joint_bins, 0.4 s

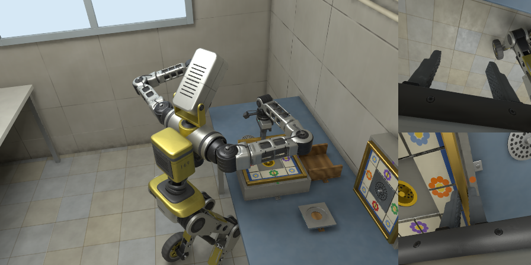R joints 93 32 -85 108 94 -95 -71, 400 -91 129, 0 0 -100, 54 84 0, 13. L joints 106 84 -92 113 97 -102 -2, 353 397 162, 0 0 -100, -52 -85 0, 70. Torso joints 320. Base. Camera -584 -933 1161, 46 65 -61, 78 -62 -8

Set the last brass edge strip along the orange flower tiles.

127 127 120 128 125 136 126 0 129 128 129 128 129 127 128 163 126 128 128 128
